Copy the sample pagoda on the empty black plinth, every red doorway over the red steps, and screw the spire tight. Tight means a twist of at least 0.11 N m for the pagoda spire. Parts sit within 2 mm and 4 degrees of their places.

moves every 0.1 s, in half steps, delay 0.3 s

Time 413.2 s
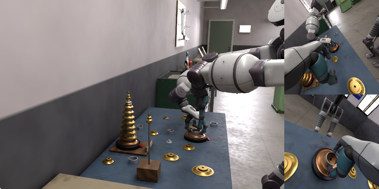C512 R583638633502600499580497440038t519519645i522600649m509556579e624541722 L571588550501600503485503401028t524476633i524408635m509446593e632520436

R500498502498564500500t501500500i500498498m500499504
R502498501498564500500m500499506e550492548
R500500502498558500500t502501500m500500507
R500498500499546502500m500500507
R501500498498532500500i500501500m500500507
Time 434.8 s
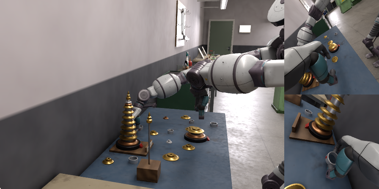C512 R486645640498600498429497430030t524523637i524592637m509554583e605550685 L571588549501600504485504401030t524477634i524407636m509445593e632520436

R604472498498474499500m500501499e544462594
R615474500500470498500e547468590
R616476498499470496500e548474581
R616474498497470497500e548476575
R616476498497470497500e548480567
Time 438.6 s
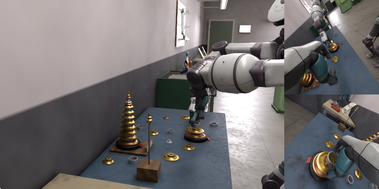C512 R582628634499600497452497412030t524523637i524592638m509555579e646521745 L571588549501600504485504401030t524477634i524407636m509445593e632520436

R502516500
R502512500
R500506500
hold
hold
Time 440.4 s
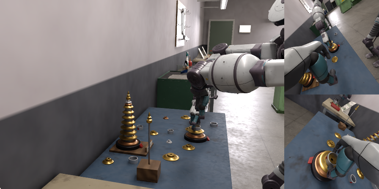C512 R583632634498600498451497413036t520519642i523596644m509555579e646526745 L571588549501600503485504401030t524477634i524407636m509445593e632520436

R500472500t503501500m500499503
R500462510500506500500t502501499i500501500m500500507e515476511
R502464528500516500500m500498509e534484523
R504474552500528500500t500500499m500499509
R505486577500542498500i499501500m500500506
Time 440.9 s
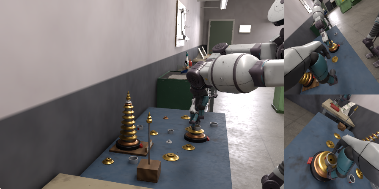C512 R583629634498600497451496413036t522518644i523596644m509555581e647524745 L571588549501600504485504401030t524477634i524407636m509445593e632520436

R508500595500552500500m500501504
R509518603500558500500i500501500
R509532601500560500500e596548531
R507544593502558501500e579544521
R505546575502548501500e558540511
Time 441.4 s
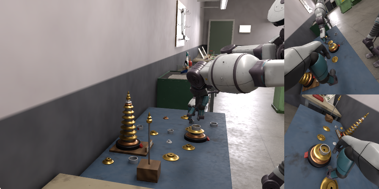C512 R584625652498600498424497435037t522519643i523597644m509554592e665527755 L571588549501600504485504401030t524477634i524407636m509445593e632520436

R504544554502534501500e536532506
R503534532502520501500
R501524512
R499510502500502500500
R500506500
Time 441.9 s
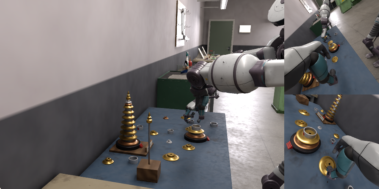C512 R586636673497600499404497474037t522519643i523598644m509554592e684539760 L571588549501600503485504401030t524477634i524407636m509445593e632521436

hold
hold
R500506500t501501497i500498497
R500510500t502504492i502495492
R500516500t502504492i502496492
R500522500t501504494i501496495
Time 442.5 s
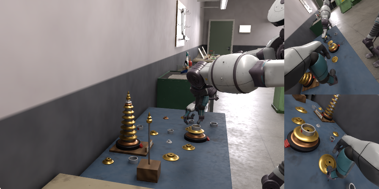C512 R586637674497600499403497475037t522519643i523598644m509554592e684539760 L571588549501600503485504401030t524477634i524407636m509445593e632521436

R500526500t500500501i500499500
R500526500t500502501i500497500m500500499
R500524500t500501499i500499500m500500501
R500520500t500501500m500500501
R500518500t500501498i500500499
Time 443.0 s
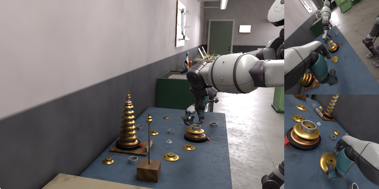C512 R586642674497600499403497475029t524524634i524592636m509554592e684542759 L571588549501600503485504401030t524477634i524407636m509445593e632521436

R500514500
R500512502
R500510502
hold
Rt501500501i500500501
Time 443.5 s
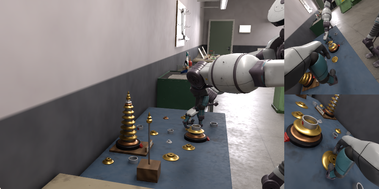C512 R586647674497600499403497475026t524525633i525590635m509554593e683545759 L571588549501600503485504401030t524477634i524407636m509445593e632521436

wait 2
R499502502t500503501i500497501
R499496502t500504501i500496501
R499496502t500505500i500495500
Ri501495500
Rt500498500i501495500
Rt500501499i500497499m500500499
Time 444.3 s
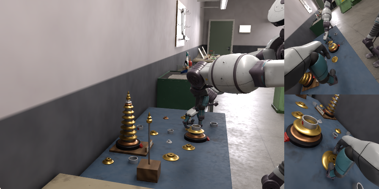C512 R586646674497600499403497475022t524529633i525587635m509554593e683545759 L571588549501600503485504401030t524477634i524407636m509445593e632521436

Rt501509497i502491496m500500496
Rt502517494i503486493
Rt502518493i503483492m500500496
Rt501516495i502484494m500500496
Rt500512496i501488495m500500496
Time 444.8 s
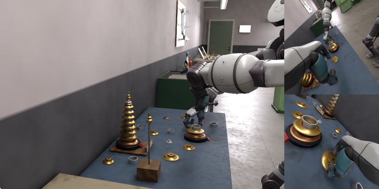C512 R586646674497600499403497475020t525529633i526585635m509554590e683544759 L571588549501600503485504401030t524477634i524407636m509445593e632521436

Ri501489496m500500496
Rt500509497i501491496m500500496
Rt501509497m500500496
Rm500500496
hold
